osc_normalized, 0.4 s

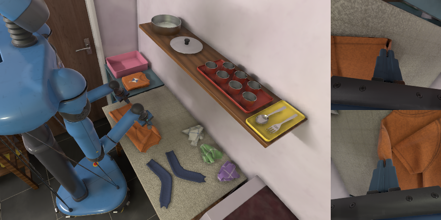R 471 -151 127, 40 2 -92, -92 -5 -40, 3. L 476 172 60, 40 2 -92, 92 5 40, 2. Base. Camera 35 -791 1147, 44 50 -75, 80 -59 7

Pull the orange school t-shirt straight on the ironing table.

[-0.180, -0.007, -0.072, 0.014, -0.123, -0.001, 0.94, -0.069, -0.002, -0.024, 0.005, -0.132, 0.000, 0.95, 0.000, 0.000, 0.000]
